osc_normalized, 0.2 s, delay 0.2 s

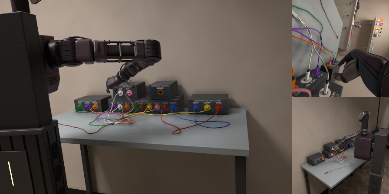R 476 -204 150, 74 25 -63, -32 95 0, 13, tips 13 22 104, 13 57 105, 5 36 63, -8 34 55, -18 33 50. Base. Camera -843 -541 363, 98 11 -19, 10 -99 -8

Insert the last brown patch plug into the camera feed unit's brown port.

[-0.056, 0.286, 0.002, 0.009, -0.009, 0.135, 0.68, 0.000, 0.000, 0.000, 0.000, 0.000, 0.000, 0.000, 0.000, 0.000, 0.000, 0.000, 0.000, 0.000, 0.000, 0.000, 0.000, 0.000, 0.000]
